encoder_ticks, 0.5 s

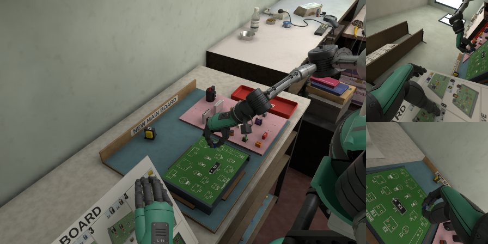R joints 67 38 -85 118 27 -70 66, 454 -13 95, 7 0 -100, 94 34 7, 4, tips 15 38 124, 24 57 125, 7 57 124, -10 43 56, -22 42 51. L joints 107 119 -123 117 2 41 42, 396 362 220, 74 -33 -59, -27 65 -71, 96, tips 15 12 123, 21 -106 124, 4 -106 125, -13 -107 122, -28 -104 102. Torso joints 275. Base. Camera 106 604 765, 48 -61 -63, -80 -60 -3
2813,2486,1080,3389,2358,1249,2796,4,15,38,124,24,57,125,7,57,124,-10,43,56,-22,42,51,3261,3399,646,3377,2066,2519,2525,96,15,12,123,21,-106,124,4,-106,125,-13,-107,122,-28,-104,102,275,0,0,2048

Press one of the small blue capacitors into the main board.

2792,2257,1088,3230,2284,1037,2983,0,16,51,119,22,49,122,6,52,122,-10,43,56,-22,42,51,3261,3399,647,3377,2065,2519,2526,96,15,12,123,21,-106,124,4,-106,125,-13,-107,122,-28,-104,102,275,0,0,2048
